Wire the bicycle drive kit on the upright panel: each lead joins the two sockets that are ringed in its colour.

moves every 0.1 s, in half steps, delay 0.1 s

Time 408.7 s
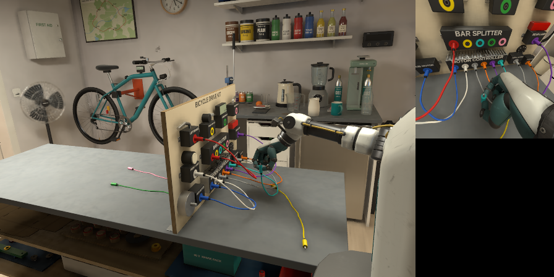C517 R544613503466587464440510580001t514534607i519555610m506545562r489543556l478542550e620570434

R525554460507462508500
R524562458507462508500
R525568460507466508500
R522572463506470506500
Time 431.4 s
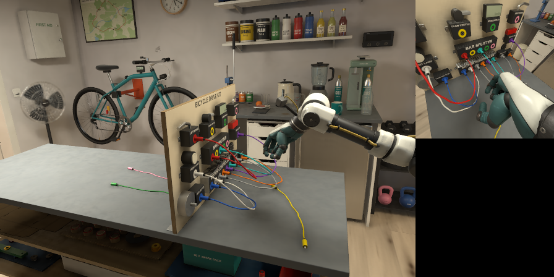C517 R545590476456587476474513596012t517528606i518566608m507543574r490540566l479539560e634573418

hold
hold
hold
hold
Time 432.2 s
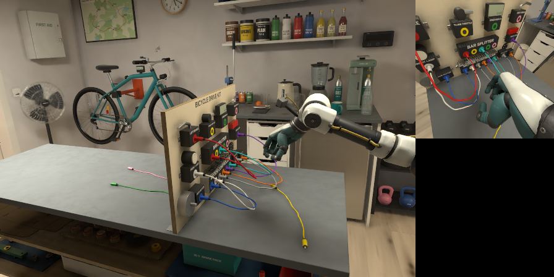C517 R545590475456587476473513595012t517528606i518566608m507543574r490540566l479539560e636573417

R506516487500484500500
R508520486501480502500
R514526480503472501500
R518532475503464501500
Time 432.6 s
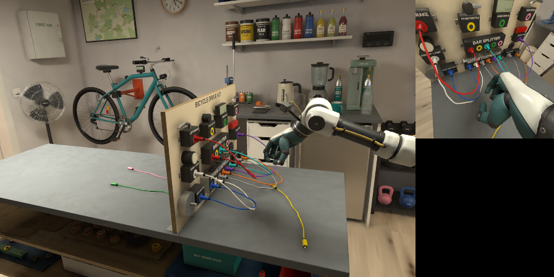C517 R547594473460587471461513591012t517528606i518566608m507543574r490540566l479539560e640572418

R520538472501462502500
R522542471502460503500
R524542467502460503500
R527542463502460503500
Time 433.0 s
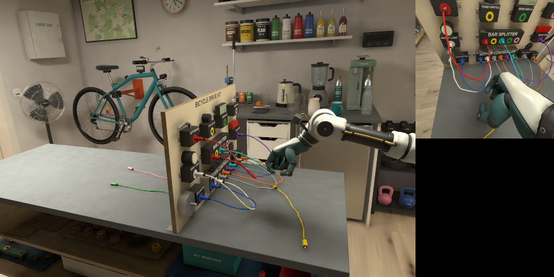C517 R551603467467587462439511578012t517528606i518566608m507543574r490540566l479539560e648571420

R527544460502460503500
R529544459503460505500
R532544455503460505500
R533544454504460507500
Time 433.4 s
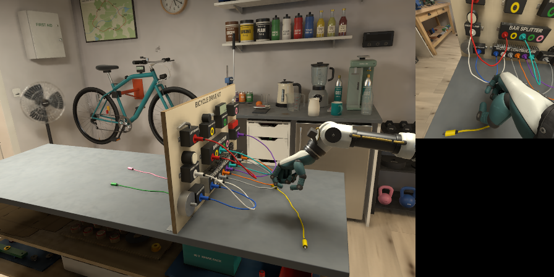C517 R557612460476587456419508559012t517528606i518566608m507543574r490540566l479539560e655569421

R533542454504462507500
R533540454504464507500
R529532462503470505500
R523524468502476503500
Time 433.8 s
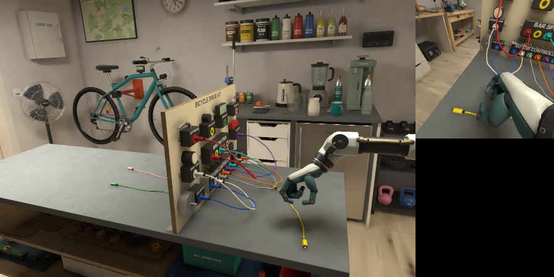C517 R563621451484587453407502536012t517528606i518566608m507543574r490540566l479539560e661567422

R518518475502482503500
R514512480501486502500
R507506489501492502500
R503500493
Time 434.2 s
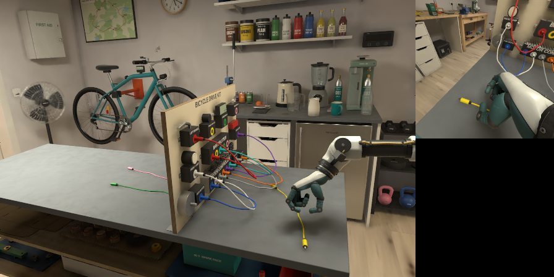C517 R567625447488587453403500525012t517528606i518566608m507543574r490540566l479539560e663567422

hold
hold
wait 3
R498496497
hold
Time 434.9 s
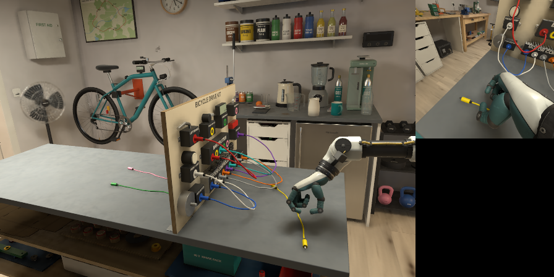C517 R567625447488587453403500525012t517528606i518566608m507543574r490540566l479539560e663567422

hold
R499498498
hold
hold
R494514478
